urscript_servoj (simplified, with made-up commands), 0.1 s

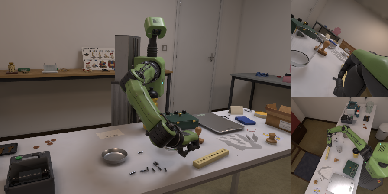R joints -39 94 54 85 61, 362 -541 783, 23 37 -90, 49 75 44, 0, tips 18 37 106, 19 53 108, 7 44 67, -10 42 59. Torso joints 496. Base. Camera 403 -1352 1196, -27 93 -24, 96 28 4
servoj([-0.6857, 1.6359, 0.9392, 1.4803, 1.0566])
rq_move(255)
set_thumb([0.018, 0.037, 0.106])
set_index([0.019, 0.053, 0.108])
set_middle([0.007, 0.044, 0.067])
set_ring([-0.010, 0.042, 0.059])
set_torso([0.496])
set_base([0.000, 0.000, 0.0000])

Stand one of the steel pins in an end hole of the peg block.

servoj([-0.6228, 1.6617, 1.0644, 1.3816, 0.8820])
set_thumb([0.019, 0.041, 0.105])
set_index([0.020, 0.048, 0.105])
set_middle([0.007, 0.044, 0.065])
set_ring([-0.010, 0.042, 0.058])
set_torso([0.491])
set_base([0.000, 0.000, -0.0002])
